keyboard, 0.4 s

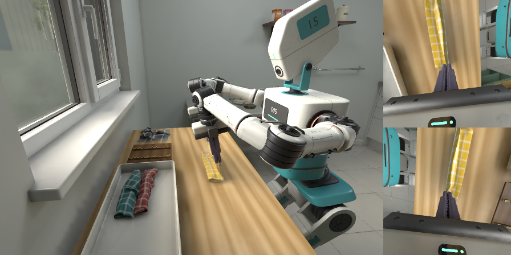R 78 387 905, 23 97 -6, -97 22 -10, 2. L 94 388 702, 21 97 11, 97 -22 10, 2. Base. Camera 485, -1 34 94, 100 1 0

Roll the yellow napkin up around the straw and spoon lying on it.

R> a30 f13 s3 i1 l4 z2 L> a30 f13 s2 l4
